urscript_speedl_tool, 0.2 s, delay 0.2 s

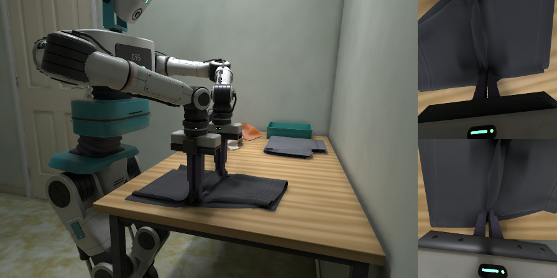R -31 314 720, 1 100 0, 92 -1 -40, 8. L 43 312 888, 0 100 0, -92 0 40, 4. Base. Camera 1120, 0 22 98, 100 -2 0

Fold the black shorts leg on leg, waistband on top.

speedl(in_tool([0.000, 0.002, 0.002, 0.00, 0.00, 0.00]), a=5) # right
rq_move(245) # right
speedl(in_tool([0.000, 0.000, 0.000, 0.00, 0.00, 0.00]), a=5) # left
rq_move(255) # left
set_base([0.000, 0.000, 0.00])
